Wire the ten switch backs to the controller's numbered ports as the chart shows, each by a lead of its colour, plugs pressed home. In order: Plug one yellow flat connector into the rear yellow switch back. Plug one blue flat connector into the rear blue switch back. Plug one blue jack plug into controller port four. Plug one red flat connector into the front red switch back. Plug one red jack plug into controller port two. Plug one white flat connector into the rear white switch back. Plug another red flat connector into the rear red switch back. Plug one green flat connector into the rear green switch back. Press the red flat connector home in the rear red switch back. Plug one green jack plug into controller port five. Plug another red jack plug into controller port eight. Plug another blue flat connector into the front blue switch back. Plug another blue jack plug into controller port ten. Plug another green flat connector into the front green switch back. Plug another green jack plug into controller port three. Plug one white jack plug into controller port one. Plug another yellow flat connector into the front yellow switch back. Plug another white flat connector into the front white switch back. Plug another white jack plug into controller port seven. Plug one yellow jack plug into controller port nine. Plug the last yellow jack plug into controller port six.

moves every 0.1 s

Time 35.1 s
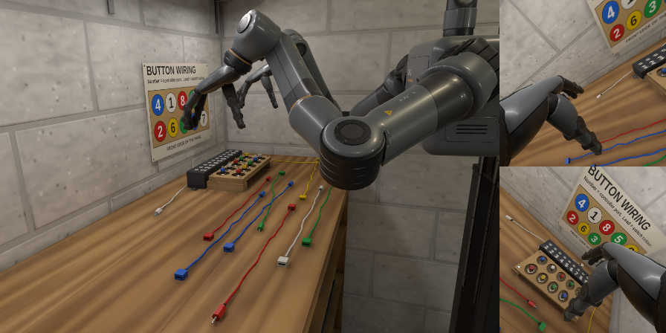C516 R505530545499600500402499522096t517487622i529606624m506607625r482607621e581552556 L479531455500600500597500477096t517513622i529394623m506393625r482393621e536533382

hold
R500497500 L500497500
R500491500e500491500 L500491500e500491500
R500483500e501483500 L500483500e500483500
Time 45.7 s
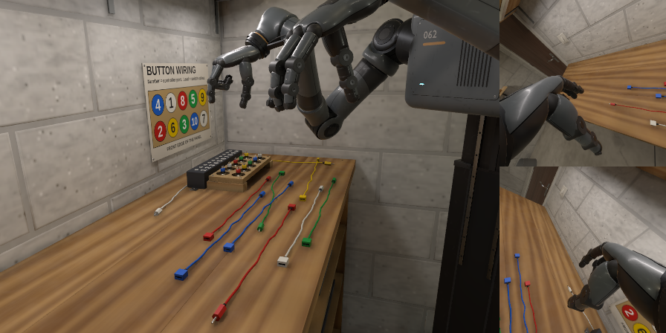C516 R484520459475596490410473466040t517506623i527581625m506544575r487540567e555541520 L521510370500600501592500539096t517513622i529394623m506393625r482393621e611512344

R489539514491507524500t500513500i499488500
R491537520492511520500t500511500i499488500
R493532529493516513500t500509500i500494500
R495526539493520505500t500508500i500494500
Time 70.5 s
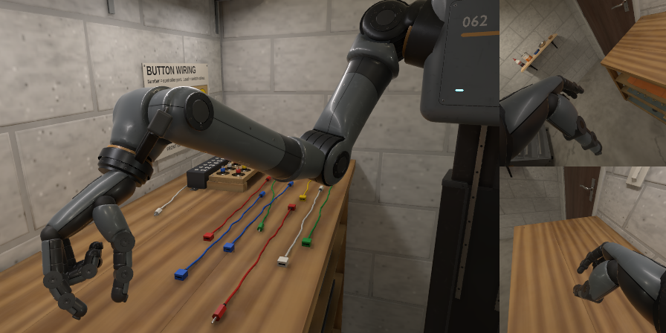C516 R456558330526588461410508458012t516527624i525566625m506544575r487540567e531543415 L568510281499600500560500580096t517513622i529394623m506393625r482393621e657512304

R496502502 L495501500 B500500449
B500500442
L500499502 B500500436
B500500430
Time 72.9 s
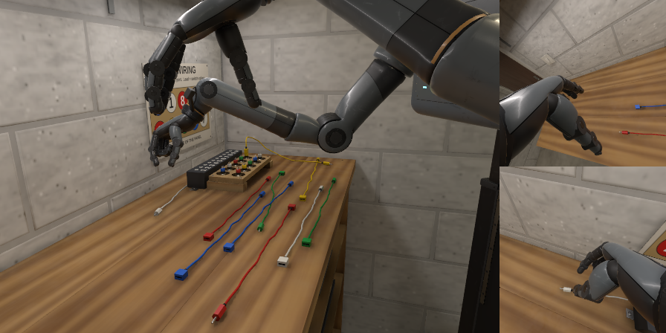C516 R441558476491588453406509534012t516527624i525566625m506544575r487540567e553543481 L485510362500600500599500514096t517513622i529394623m506393625r482393621e565512314

B500500500
Rt500497501i500504502
Rt500487502i501516503
Rt500474501i502528501
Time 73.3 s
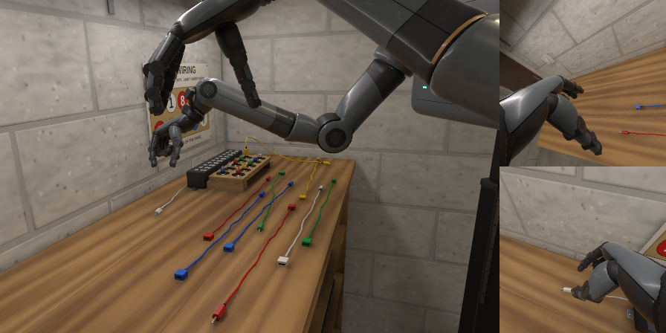C516 R441558476491588453406509534026t516518625i526577627m506544575r487540567e553543481 L485510362500600500599500514096t517513622i529394623m506393625r482393621e565512314

Rt501471499i503530498
Rt500474496i502522496
Rt500484497i501511497
Rt500492498
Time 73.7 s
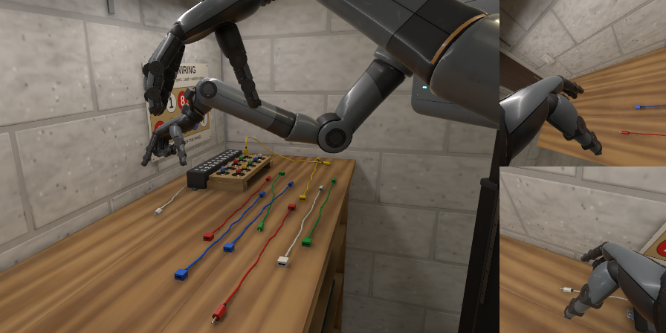C516 R441558476491588453406509534068t517489622i529602625m506544575r487540567e553543481 L485510362500600500599500514096t517513622i529394623m506393625r482393621e565512314

hold
hold
R500504500t500509502i500498501
R500509500t500511502i499492501
R499518499500499500500t500510501i499489500
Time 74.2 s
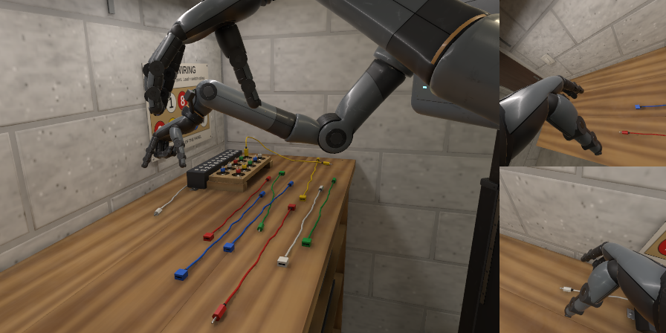C516 R441559476491588453406509534064t517492623i529601625m506544575r487540567e553543481 L485510362500600500599500514096t517513622i529394623m506393625r482393621e565512314

R498526499500498500500t500509498i499490498
R498533499500498500500t500510493i499492493
R498537498500498500500t500512487i499489487
R498535498500498500500t500512486i499489486
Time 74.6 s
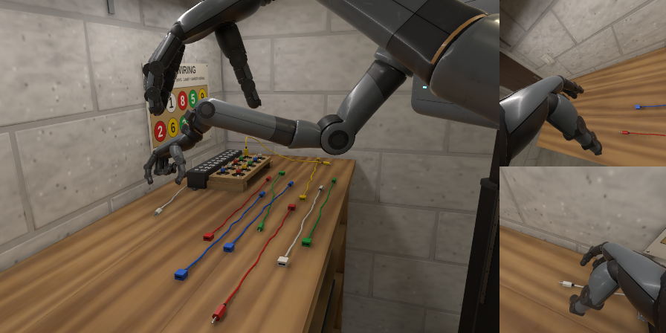C516 R440574475493588453405509531038t517509617i527583618m506544575r487540567e554544481 L485510362500600500599500514096t517513622i529394623m506393625r482393621e565512314

R499529499t500511491i499490491
R499520499500499500500t500511496i499490496
R500513499t500509499i499490499
R500505500i500499500
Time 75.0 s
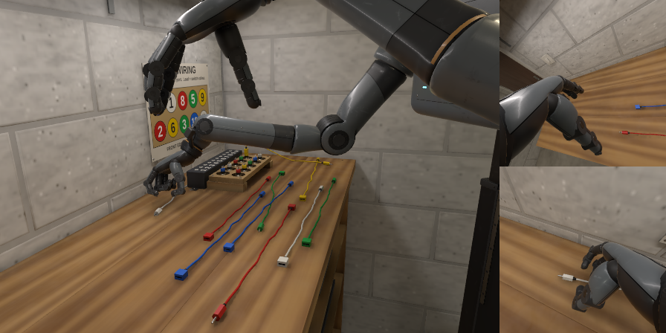C516 R439583475494588453405509529018t517522608i526569609m506544575r487540567e554544481 L485510362500600500599500514096t517513622i529394623m506393625r482393621e565512314

Rt501502499i500498499m500500499r500500499
Rt500496500i500497500m500499500r500499500
Rt500501500i500495500m500500501r500500501
Rt500503500i500496500m500500501r500500501
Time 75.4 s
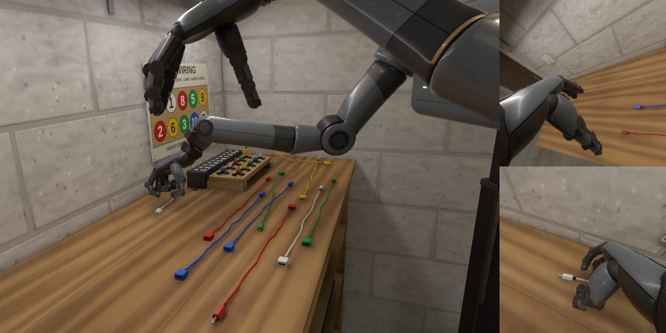C516 R439584475494588453405509529016t517523608i526567609m506543575r487540567e555544481 L485510362500600500599500514096t517513622i529394623m506393625r482393621e565512314

hold
R499500500t500504500i500499500
R499500499t500501499i500498499m500500499r500500499
Rt500505498i499493498m500500497r500500497
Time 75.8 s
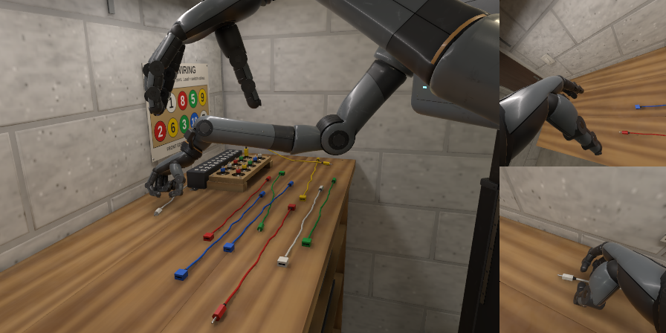C516 R439584475494588453405509530009t518528608i525564608m506544575r487540567e554544481 L485510362500600500599500514096t517513622i529394623m506393625r482393621e565512314

Rt500501500i500500501m500500499r500500499
Rt500503499i500498499m500500499r500500499
Rt500499501i501504501m500500502r500500502
R500501499
